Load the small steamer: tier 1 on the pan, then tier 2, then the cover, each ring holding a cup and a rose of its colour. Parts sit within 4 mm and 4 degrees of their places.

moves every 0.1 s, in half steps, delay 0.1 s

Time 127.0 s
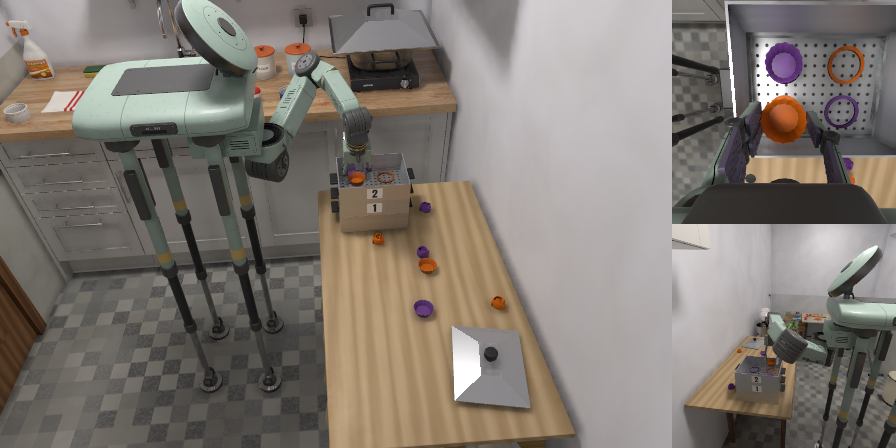C541 R507747591499597524600500505056e473686659

hold
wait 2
R502522500e516524505
R502546500e530550511
R502554500e528548509
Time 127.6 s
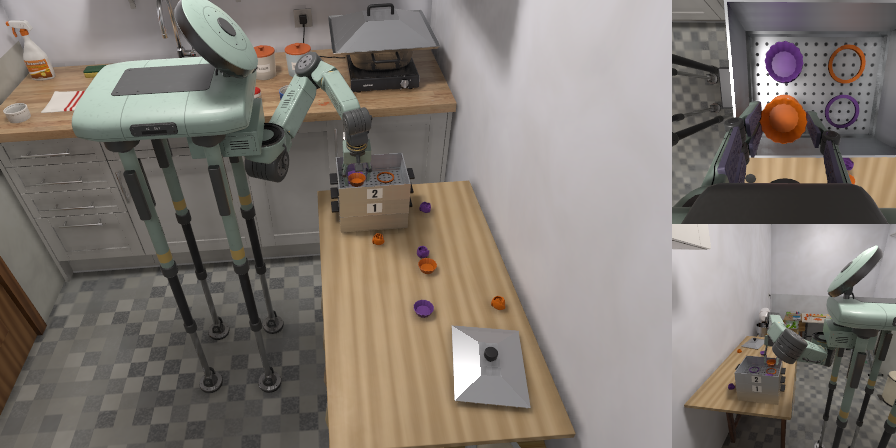C541 R507748591499597524600500505056e474687660

R500544500
R498530500
R498522500
R500510500
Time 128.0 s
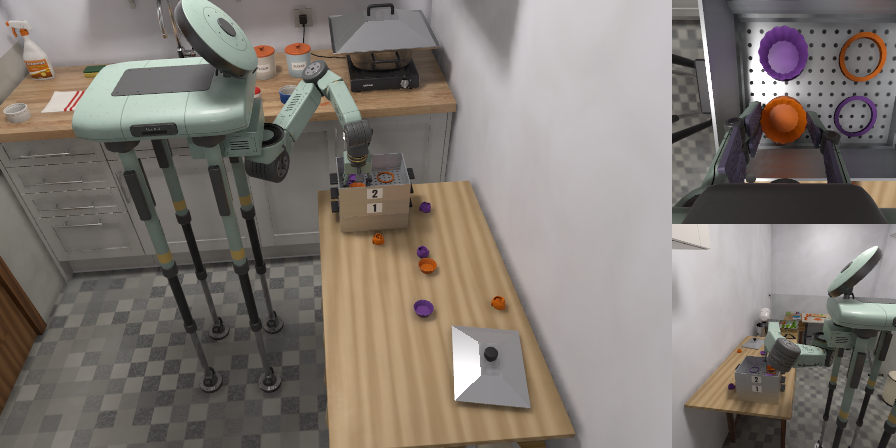C541 R507757591499597524600500505056e478695661

R500502500500500500509
hold
hold
hold
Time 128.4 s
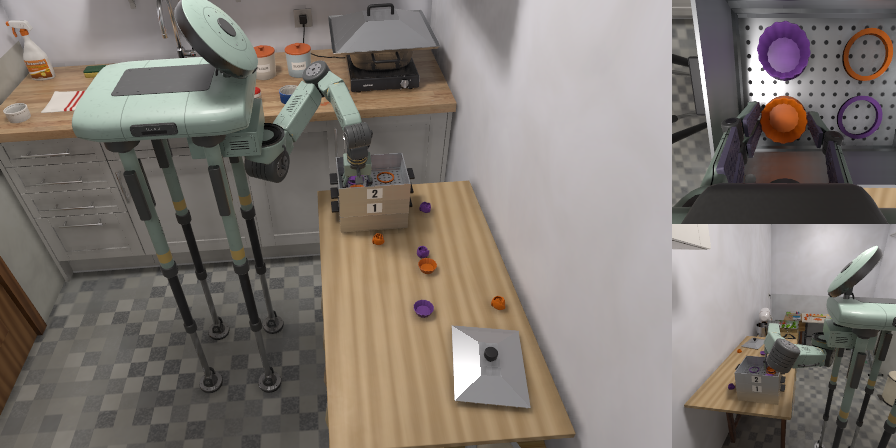C541 R507759590499597524600500505063e478695661

hold
hold
R502472500
R502440500
R504410500498498500500
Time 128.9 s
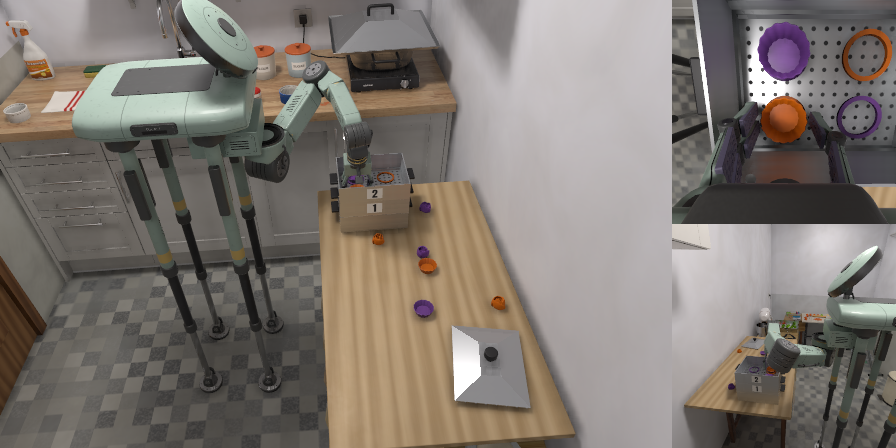C541 R507757591499597524600500505065e478694661

R512398502494498500500
R540408507490488500500
R568428514488474500496
R591466519492458500500
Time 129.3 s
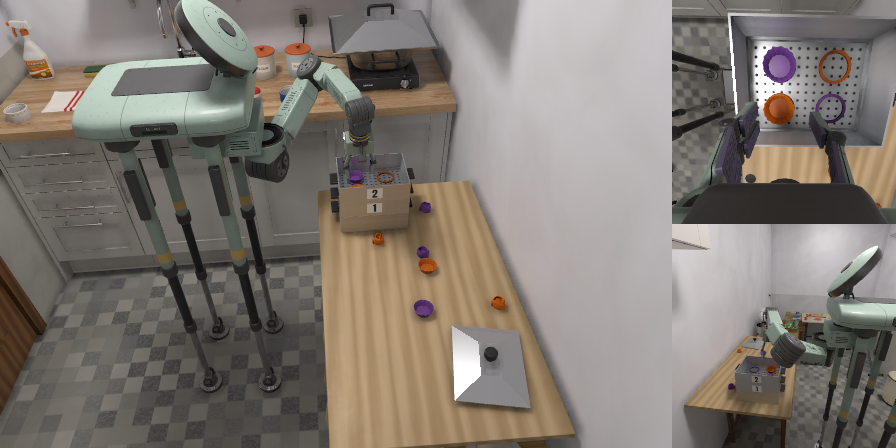C541 R511738591499598520600500508065e474689661

R605494522498446500500
R607512522504440500500
R607518522506436502495
R609520522506434502500
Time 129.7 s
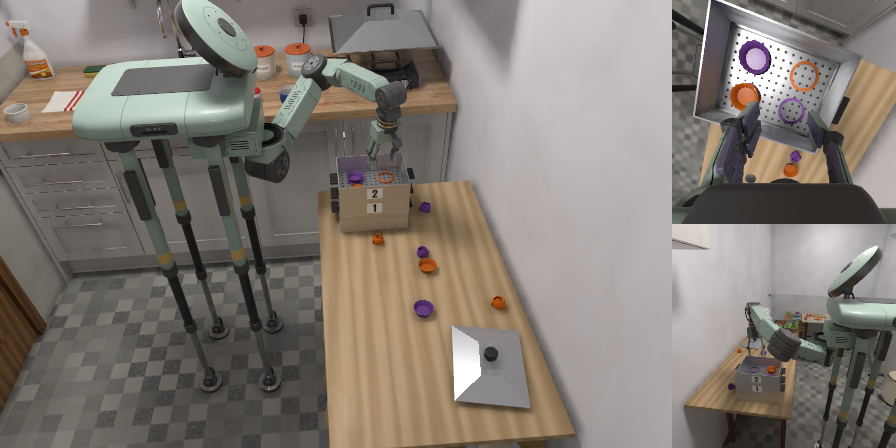C541 R530734595492598516591501542061e479686656

R611522522506436502500
R609526522506442502500
R607532522506448502500
R591544519504466502500
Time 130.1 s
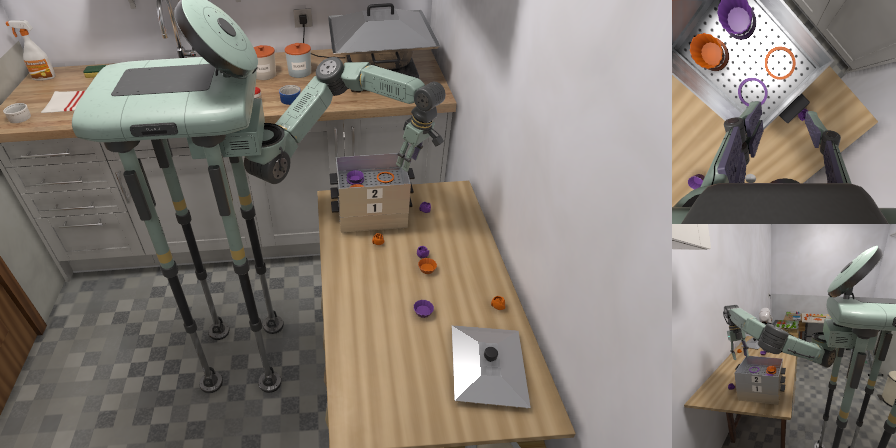C541 R553738600482597514564501577056e492687646

R575560517502482500500
R544584509502494498500
R520604505
R504614500
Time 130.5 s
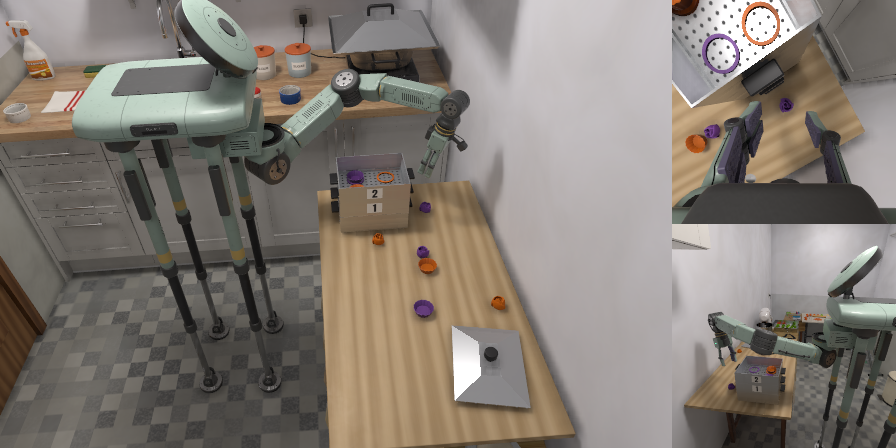C541 R568750603478597512550501587056e502695640

R500606500
R500584500
R500558500
R500530498
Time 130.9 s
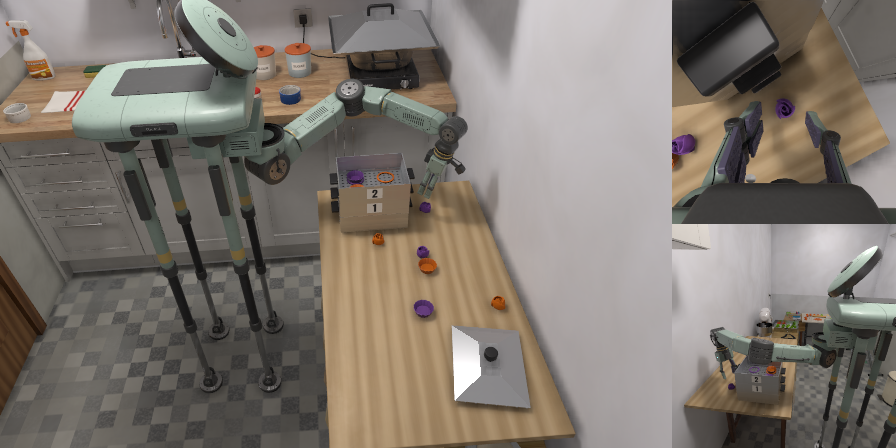C541 R568771603478597512550500587056e504704643

R500512498
hold
hold
hold
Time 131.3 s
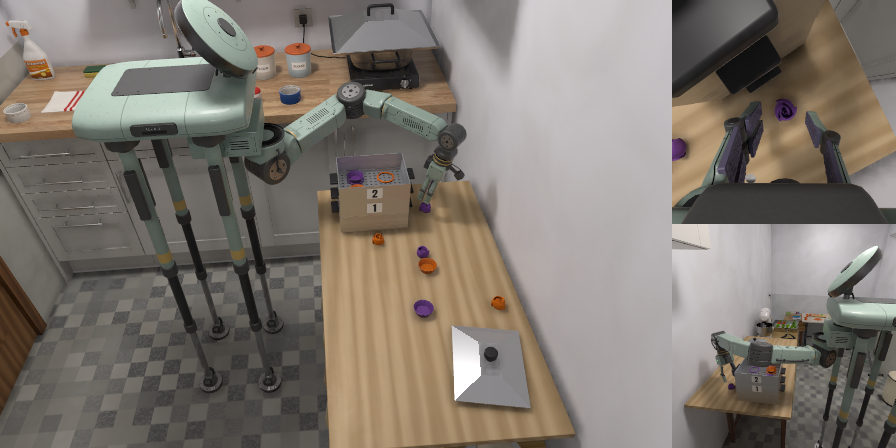C541 R568775603479597512550500587056e505706643

R498528502
R496556502500500500497
R498564502
R500548500500500500493
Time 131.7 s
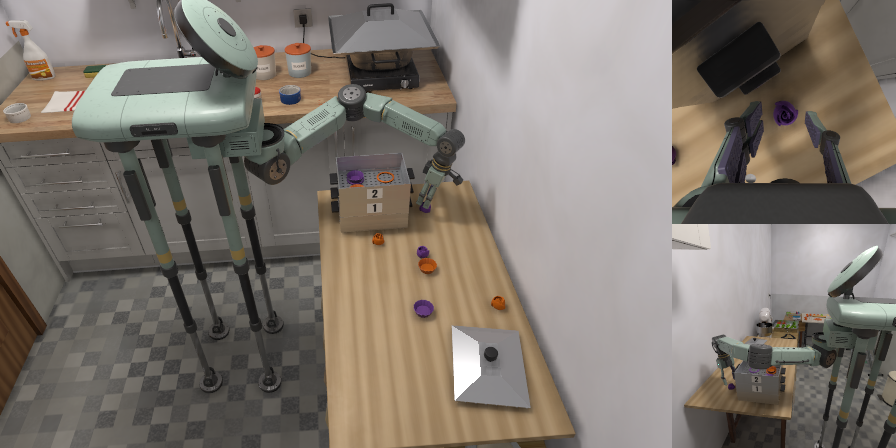C541 R568782603478597512550500587053e505709644

R500528498
hold
R500502500
hold
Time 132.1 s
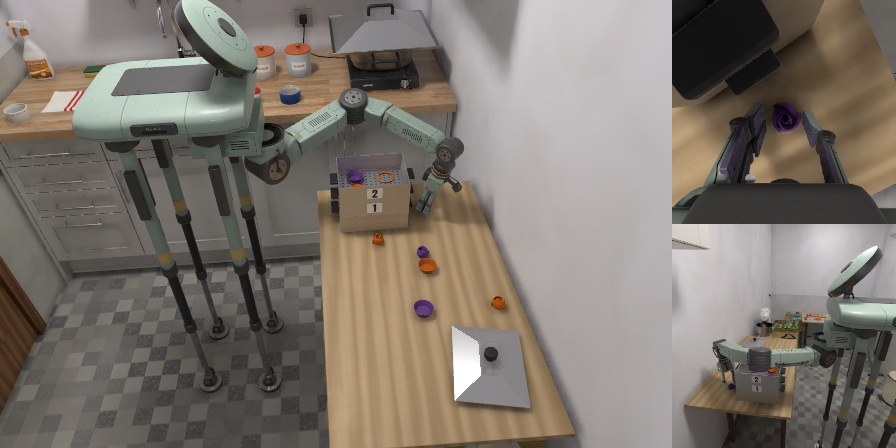C541 R568788603478597513550500587048e506712644

R500500500500500500485
hold
hold
hold
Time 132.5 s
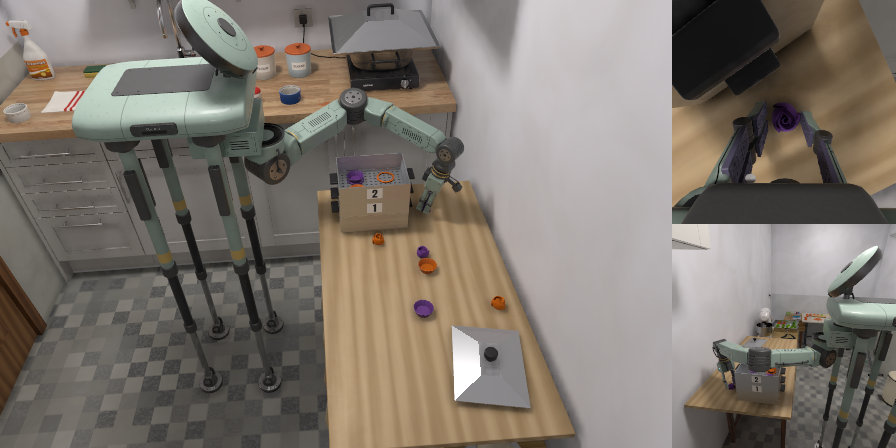C541 R568787603479597513550500587042e506712644

hold
hold
hold
hold
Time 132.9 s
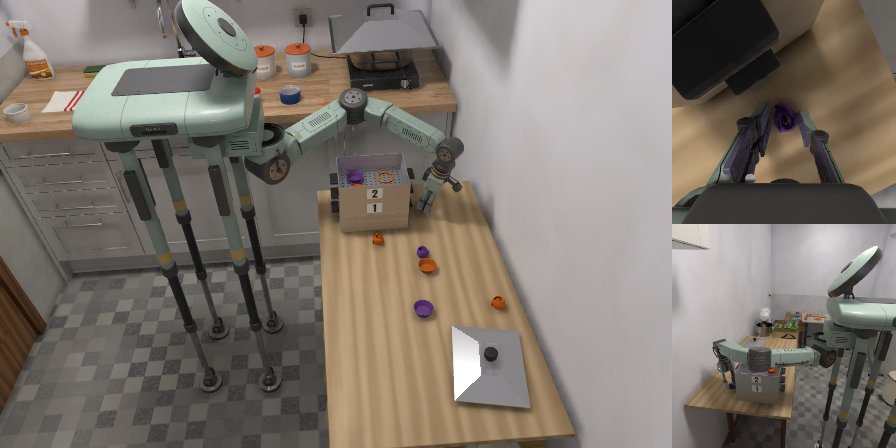C541 R568787603479597513550500587036e506712644

hold
R500472500500500500497
R500442500
R500412500
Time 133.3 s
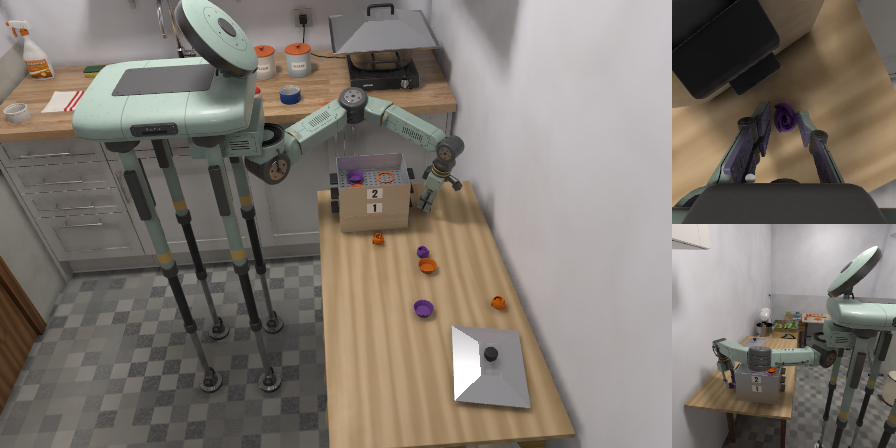C541 R568784603478597513550500587035e506711644

R500398500
R500390500
R498390502
R494392502
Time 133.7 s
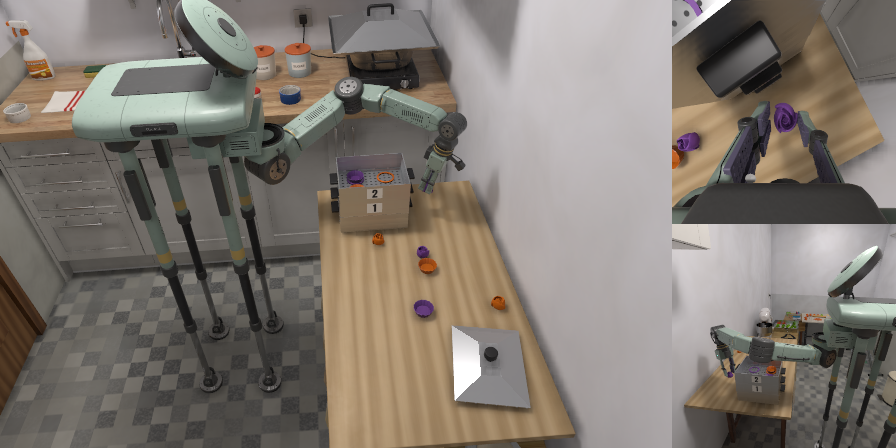C541 R568763603479597512550500587035e503702643

R490392502498502498500
R478400501496506496500
R460410505496514494500
R434436510496528494500
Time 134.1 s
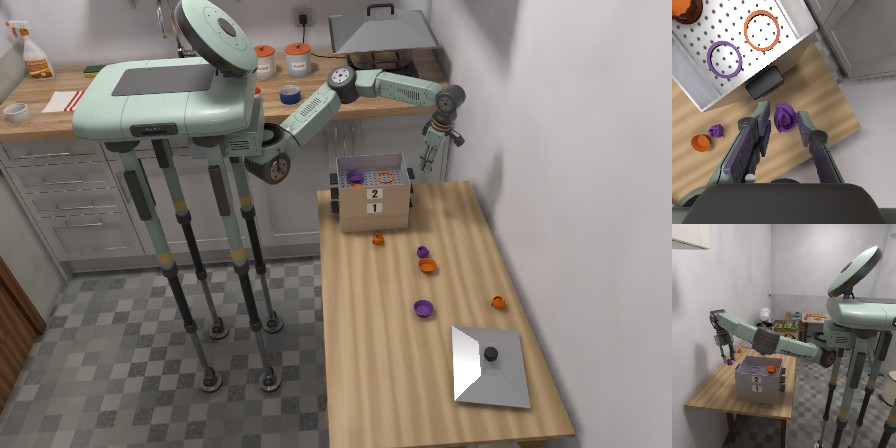C541 R564741604482598511552500585035e499691642

R412456513494542494500
R399472515494552494500
R396478512494558496500
R396482512496562498500
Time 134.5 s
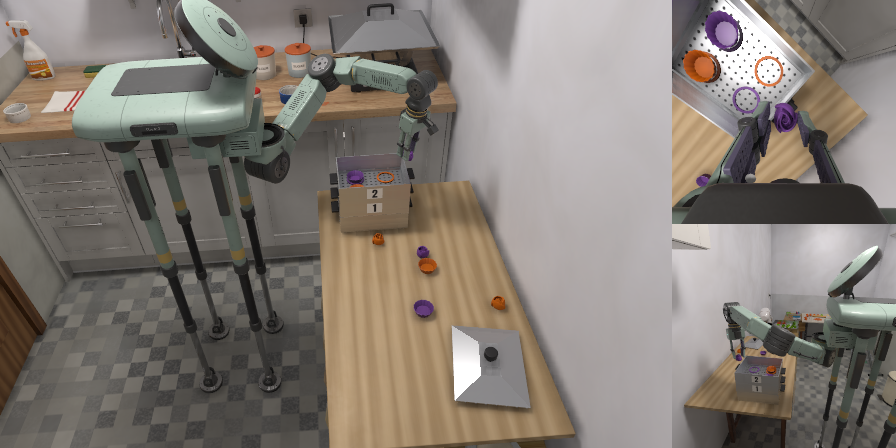C541 R546733606491599512576499565035e484685652

R398484513496562500500
R397486515496560502500
R393488514498558502500
R393504514498550502500
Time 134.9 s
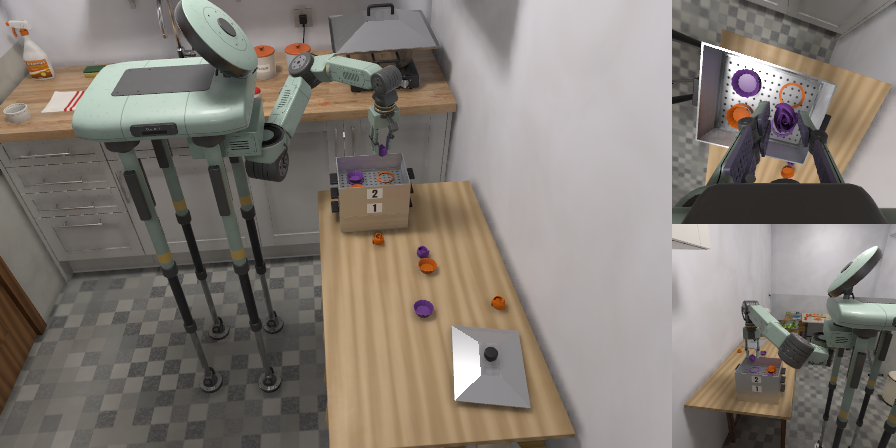C541 R525729609498599513596499527035e467688663

R404524511500538502500e423526535
R430554510500520504500e429510522
R454574504e451514516
R478570503
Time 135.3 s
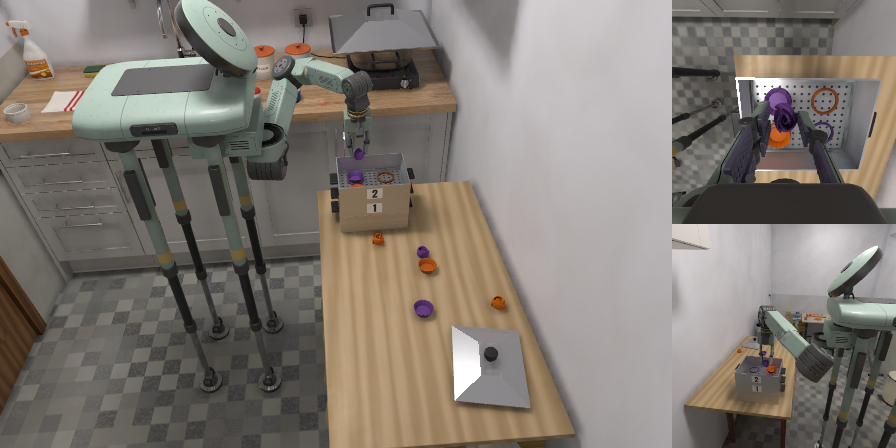C541 R508736611500599513600499505035e452693670

R490552502
R498526500
hold
hold
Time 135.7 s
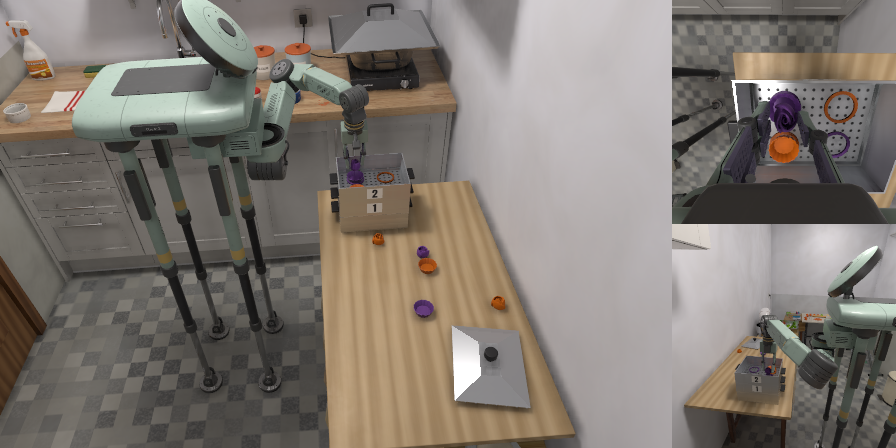C541 R506745611499599513600500505035e449697672

hold
R500520500
R502538500
R502544500
R500534500
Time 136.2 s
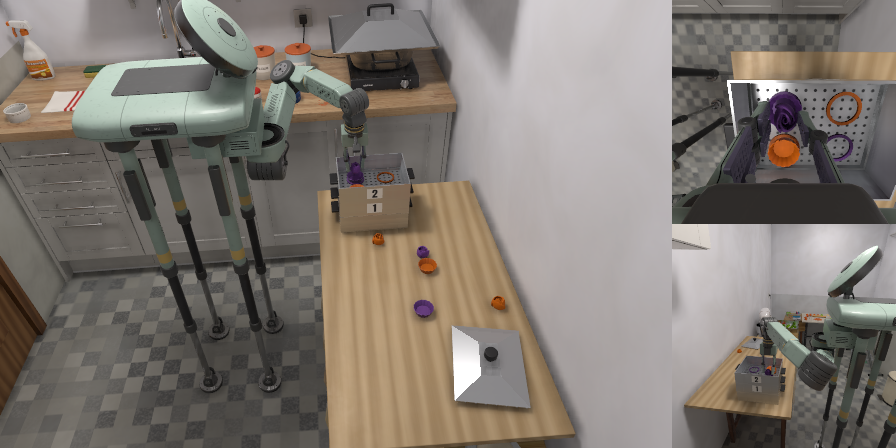C541 R506749611499599513600500505035e450699673

R498526498
R500516500
R500508500
R500502500500500500513
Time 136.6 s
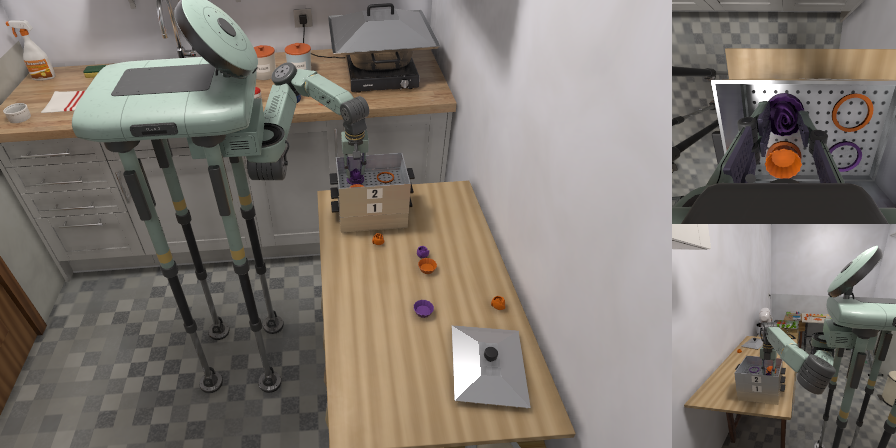C541 R506755611499599513600500505035e450701674

hold
hold
hold
hold
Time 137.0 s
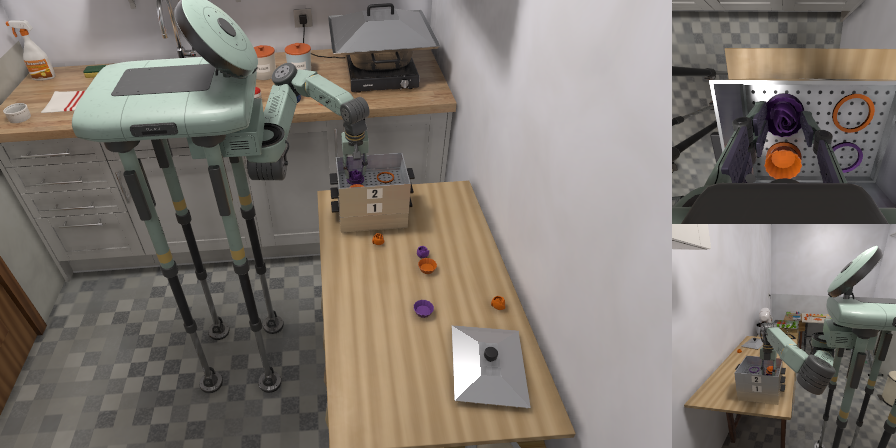C541 R506755611499599513600500505047e450701674

hold
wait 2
R500482500496500500500
R500462500492500500500
R500442500488500500500
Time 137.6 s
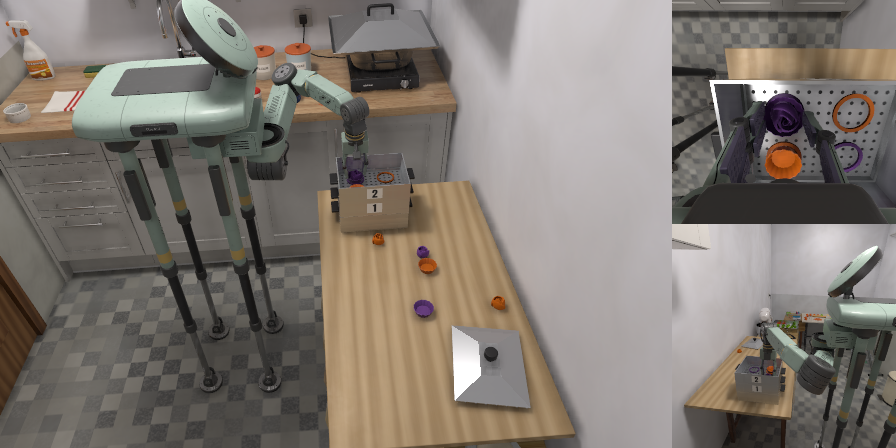C541 R506754611499599512600500505048e450701674

R500436500484500499500
R500440498486500500500
R500454500490500500500
R500472498
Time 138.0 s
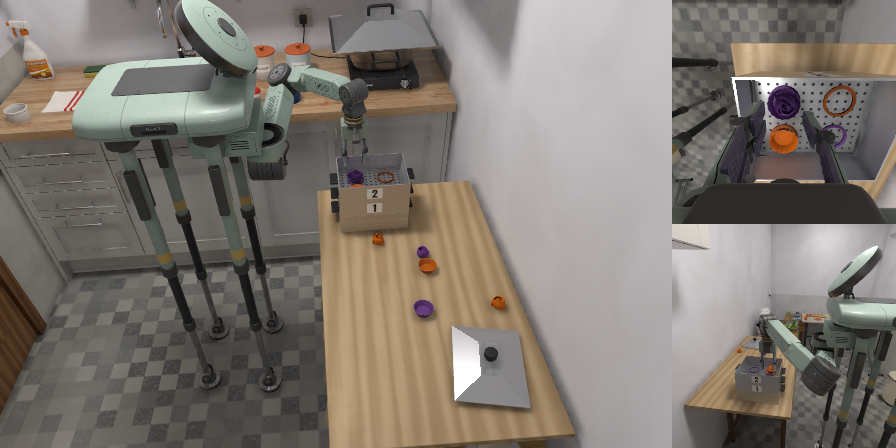C541 R506742611500600502600500505048e446701674

R500492500498500500500
hold
hold
hold
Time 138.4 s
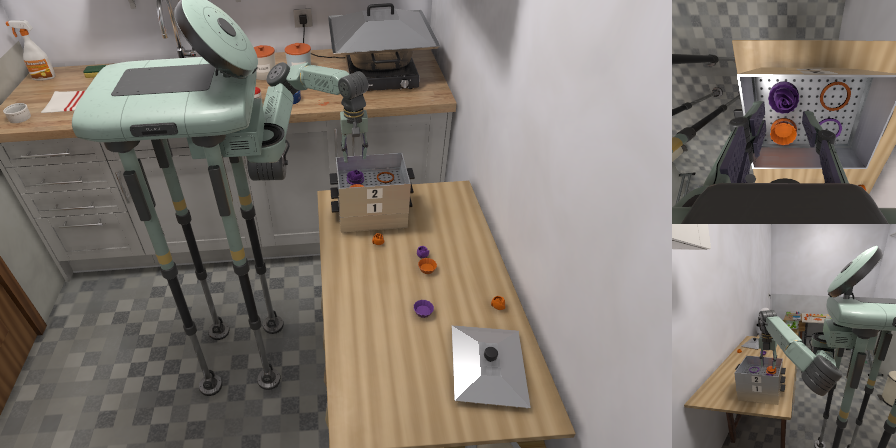C541 R506738611500600500600500505048e446701674

B500497500
B500494500
B500489500
B500485500
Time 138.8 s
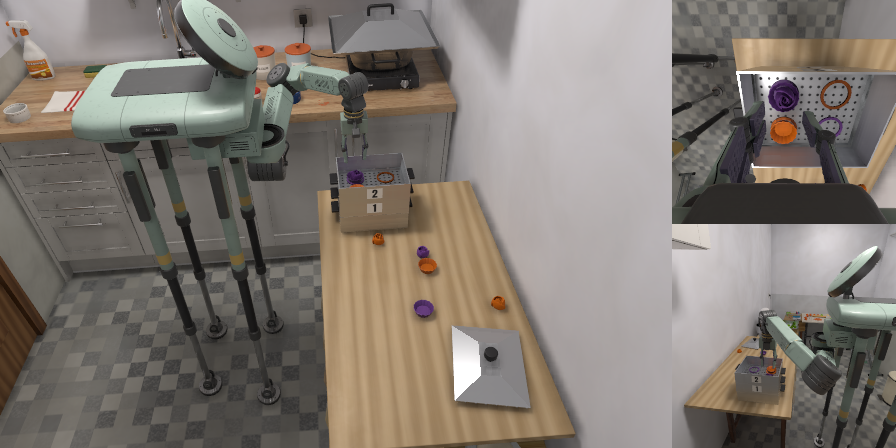C541 R506738609500600500600500505048e446701673

B500480500
B499476500
B499472500
B499469500
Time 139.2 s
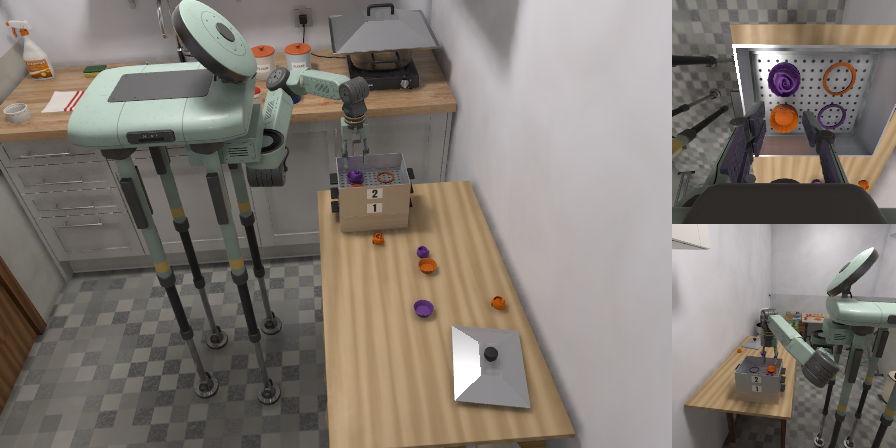C541 R506738601500600500600500505048e446701666

B500466500
B500463500
B500460500
B499458500
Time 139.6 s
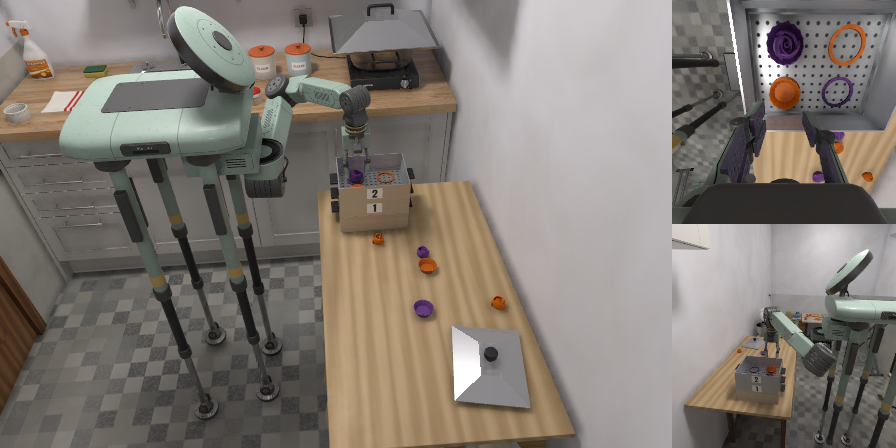C541 R507738586500600500600500505048e447701652

B499455500
B499455500
B499453500
B499454500
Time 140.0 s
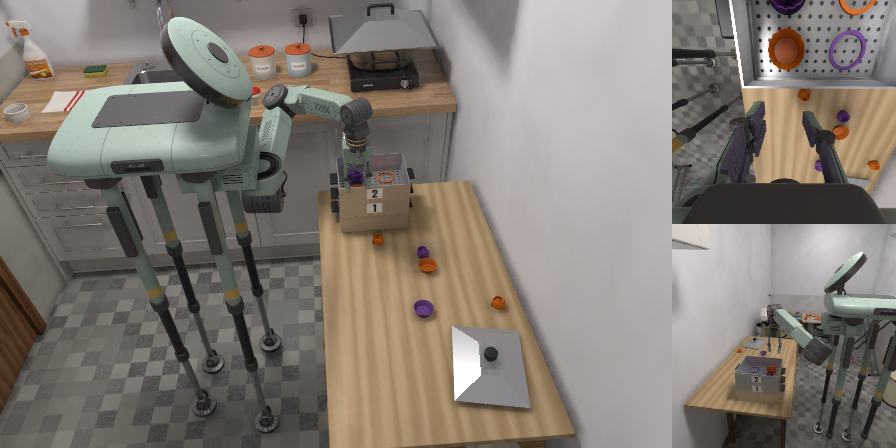C541 R507738568500600500600500505048e447701634

B499453500
B500455500
B500455500
B500457500
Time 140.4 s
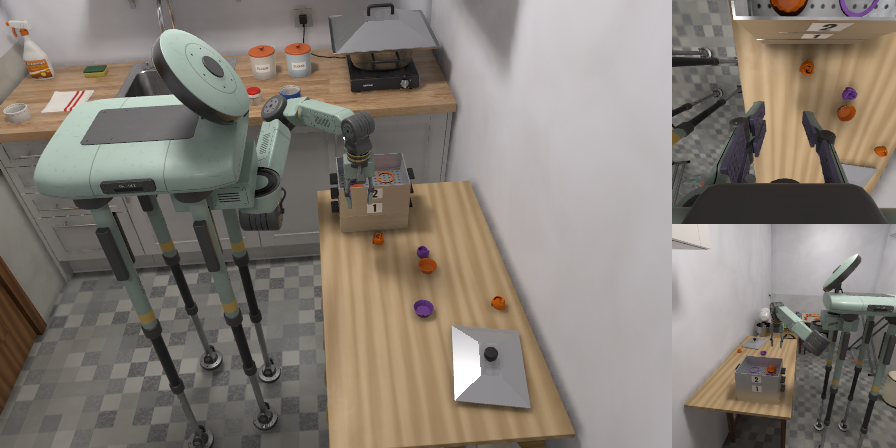C541 R508738549500600500600500505048e448701615

B499458500
B499461500
B499463500
B499467500
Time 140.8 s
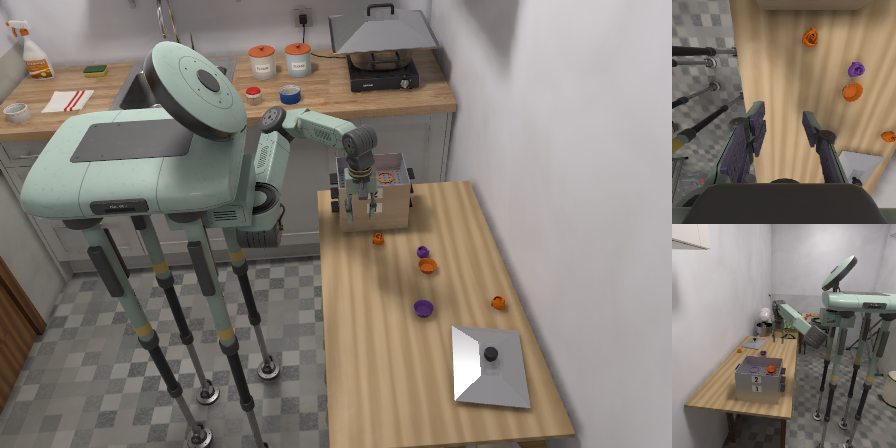C541 R508738532500600500600500505048e448701597

B500470500
B500473500
B500477500
B499481500
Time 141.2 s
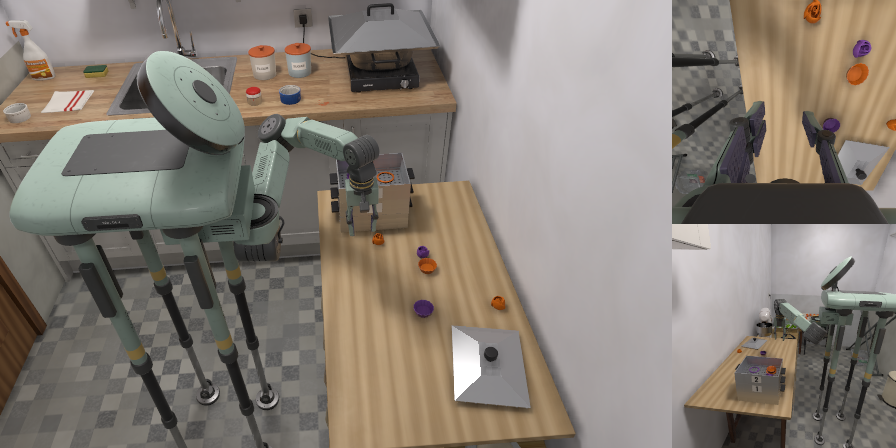C541 R509738520500600500600500505048e449701585

B500487500
B500491500
B500495500
hold
